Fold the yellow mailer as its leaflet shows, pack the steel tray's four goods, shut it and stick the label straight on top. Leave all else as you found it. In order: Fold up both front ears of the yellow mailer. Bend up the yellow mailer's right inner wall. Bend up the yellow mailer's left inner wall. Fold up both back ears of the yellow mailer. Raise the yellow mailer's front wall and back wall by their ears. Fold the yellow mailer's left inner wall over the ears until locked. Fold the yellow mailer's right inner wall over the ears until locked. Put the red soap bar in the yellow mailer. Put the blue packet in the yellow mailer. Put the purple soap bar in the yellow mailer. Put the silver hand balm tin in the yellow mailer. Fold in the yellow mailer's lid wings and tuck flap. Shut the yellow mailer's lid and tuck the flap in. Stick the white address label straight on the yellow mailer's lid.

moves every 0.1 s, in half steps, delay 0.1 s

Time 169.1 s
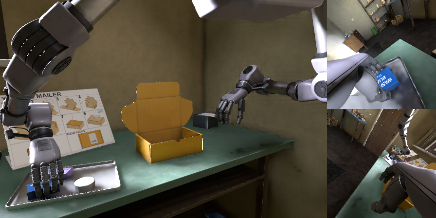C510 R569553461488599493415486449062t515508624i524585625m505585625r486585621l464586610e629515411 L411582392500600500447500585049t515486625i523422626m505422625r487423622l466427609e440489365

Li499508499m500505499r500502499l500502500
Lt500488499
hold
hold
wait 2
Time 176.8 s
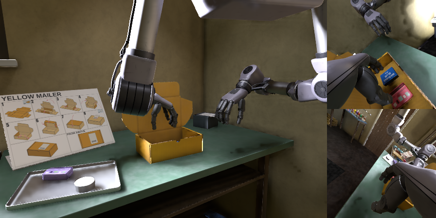C510 R569553461488599493415486449062t515508624i524585625m505585625r486585621l464586610e629515411 L497556462500600501409500458075t515498625i525408626m505408625r485408622l463409608e479515377

L401498444498508501500t500509499i501491499m500491500r499492500l498492496
L401498444500510500500m500494500r499494500
L401500444500514500500l499496498
L400502444500518500500
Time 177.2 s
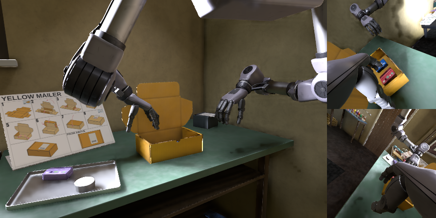C510 R569553461488599493415486449062t515508624i524585625m505585625r486585621l464586610e629515411 L477555450500600500407500464096t515510624i526396625m505396626r484397622l461401605e459505367

L402504446500518500500
L405504447498518501500
L405504447498518501500
L402506446501518502500
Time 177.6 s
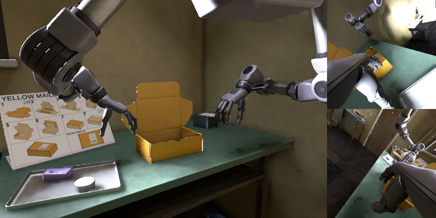C510 R569553461488599493415486449062t515508624i524585625m505585625r486585621l464586610e629515411 L455555438501600500403501477096t515511623i526395625m505395626r484395622l460399604e444492361

L404512445501518502500
L406518444498518501500
L407522446498516501500
L407524448499516503500
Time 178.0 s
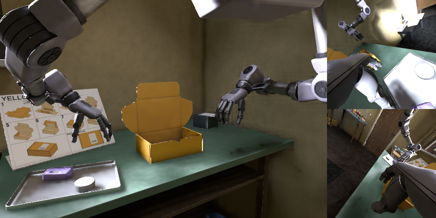C510 R569553461488599493415486449062t515508624i524585625m505585625r486585621l464586610e629515411 L434558426501600500400501490096t515511623i526395625m505395626r484395622l460399604e437484360

L407524446499516503500
L423520455501514502500
L441516466500512500500
L467510480
